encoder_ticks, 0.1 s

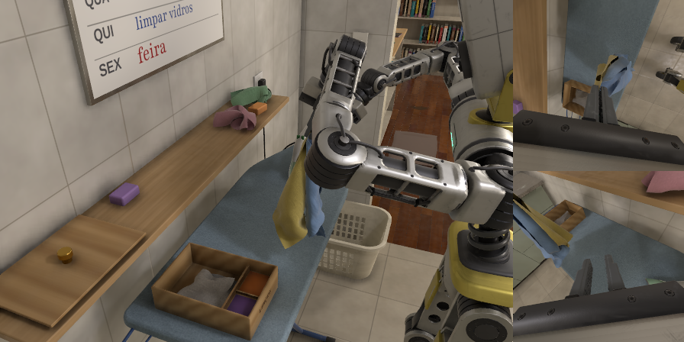R joints 141 77 -141 131 -86 28 4, 432 -185 1137, 56 59 -58, 73 -69 0, 22. L joints 104 20 -69 102 88 -108 -12, 424 34 1226, 34 -2 -94, -94 6 -34, 2. Torso joints 485. Base. Camera 236 941 1653, 30 -81 -50, -94 -33 -2
3654,2928,442,3538,1067,2369,2093,22,3227,2271,1259,3212,3048,820,1908,2,485,0,0,2048

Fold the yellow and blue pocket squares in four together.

3654,2928,442,3538,1067,2369,2093,22,3227,2271,1259,3211,3049,819,1908,3,485,0,0,2048
